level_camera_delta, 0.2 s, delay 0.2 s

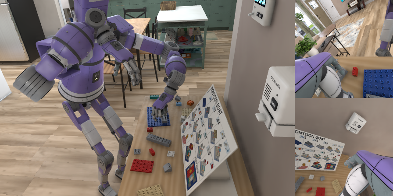R -102 341 718, 0 100 0, 79 0 -61, 96, tips 15 -12 123, 21 106 124, 4 106 125, -13 107 122. L 21 677 906, 1 100 -1, 80 0 60, 32, tips 15 -14 125, 15 -80 126, 6 -44 74, -10 -41 66. Base. Camera 761, -4 52 85, 100 7 0

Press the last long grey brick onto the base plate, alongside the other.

R500500500 L490507431501469501498t500501500i499501500m500500500r500500499 B500500500
